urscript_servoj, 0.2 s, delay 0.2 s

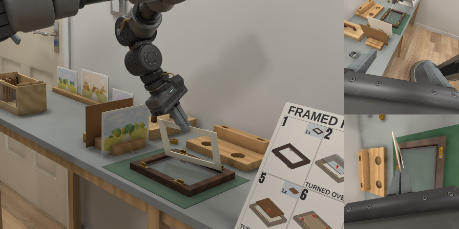R joints 107 38 -136 106 -73 -23 81, 540 -456 138, 27 -49 -83, -92 14 -38, 2. L joints 79 46 -66 106 -60 27 -122, 506 125 303, -7 -81 -58, -98 15 -9, 110. Torso joints 768. Camera -574 -896 525, 88 38 -29, 41 -91 4
servoj([1.8669, 0.6644, -2.3700, 1.8490, -1.2802, -0.4094, 1.4199]) # right
rq_move(251) # right
servoj([1.3805, 0.8082, -1.1570, 1.8523, -1.0494, 0.4699, -2.1324]) # left
rq_move(0) # left
set_torso([0.768])

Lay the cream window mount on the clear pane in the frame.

servoj([1.8146, 0.5912, -2.3467, 1.6976, -1.3140, -0.3225, 1.5049]) # right
rq_move(255) # right
